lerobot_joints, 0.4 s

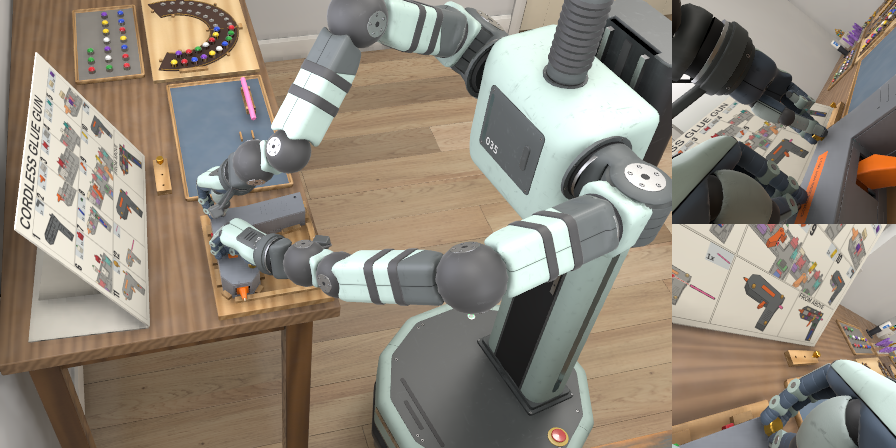R joints 124 -6 20 86 55 -22 56, 561 -218 65, 0 0 -100, 35 -94 0, 0, tips 4 33 102, 20 41 104, 7 50 106, -8 35 48. L joints 96 11 53 82 -11 5 -77, 569 -131 62, 25 -45 -86, -40 76 -51, 0, tips 11 -40 102, 18 -40 105, 3 -43 105, -11 -42 102. Torso joints 665. Base. Camera 834 740 1096, -32 -60 -73, -90 43 4
{"right_j1.pos": 124.0, "right_j2.pos": -6.5, "right_j3.pos": 19.6, "right_j4.pos": 85.8, "right_j5.pos": 54.7, "right_j6.pos": -21.7, "right_j7.pos": 56.0, "right_grip.pos": 0, "right_thumb_x.pos": 3.7, "right_thumb_y.pos": 32.9, "right_thumb_z.pos": 102.1, "right_index_x.pos": 20.0, "right_index_y.pos": 41.0, "right_index_z.pos": 103.6, "right_middle_x.pos": 6.9, "right_middle_y.pos": 49.9, "right_middle_z.pos": 105.6, "right_ring_x.pos": -8.3, "right_ring_y.pos": 34.6, "right_ring_z.pos": 48.1, "left_j1.pos": 96.1, "left_j2.pos": 11.0, "left_j3.pos": 53.2, "left_j4.pos": 81.7, "left_j5.pos": -11.0, "left_j6.pos": 5.4, "left_j7.pos": -76.8, "left_grip.pos": 0, "left_thumb_x.pos": 10.6, "left_thumb_y.pos": -40.3, "left_thumb_z.pos": 102.0, "left_index_x.pos": 18.3, "left_index_y.pos": -40.1, "left_index_z.pos": 104.8, "left_middle_x.pos": 2.6, "left_middle_y.pos": -42.6, "left_middle_z.pos": 105.3, "left_ring_x.pos": -10.5, "left_ring_y.pos": -41.8, "left_ring_z.pos": 101.7, "t1.pos": 665.4, "forward.pos": 0.0, "left.pos": 0.0, "turn_left.pos": 0.0}

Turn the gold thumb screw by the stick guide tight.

{"right_j1.pos": 121.7, "right_j2.pos": -7.8, "right_j3.pos": 19.4, "right_j4.pos": 80.3, "right_j5.pos": 58.0, "right_j6.pos": -27.7, "right_j7.pos": 58.9, "right_grip.pos": 0, "right_thumb_x.pos": 24.1, "right_thumb_y.pos": 55.1, "right_thumb_z.pos": 91.1, "right_index_x.pos": 17.0, "right_index_y.pos": 35.2, "right_index_z.pos": 100.7, "right_middle_x.pos": 3.8, "right_middle_y.pos": 32.5, "right_middle_z.pos": 96.5, "right_ring_x.pos": -8.3, "right_ring_y.pos": 35.6, "right_ring_z.pos": 47.1, "left_j1.pos": 95.2, "left_j2.pos": 10.5, "left_j3.pos": 52.8, "left_j4.pos": 80.8, "left_j5.pos": -10.6, "left_j6.pos": 4.9, "left_j7.pos": -76.7, "left_grip.pos": 0, "left_thumb_x.pos": 12.8, "left_thumb_y.pos": -41.1, "left_thumb_z.pos": 101.7, "left_index_x.pos": 17.9, "left_index_y.pos": -36.3, "left_index_z.pos": 103.8, "left_middle_x.pos": 3.0, "left_middle_y.pos": -38.7, "left_middle_z.pos": 104.3, "left_ring_x.pos": -10.5, "left_ring_y.pos": -41.8, "left_ring_z.pos": 101.7, "t1.pos": 665.0, "forward.pos": -0.1, "left.pos": 0.0, "turn_left.pos": 0.0}
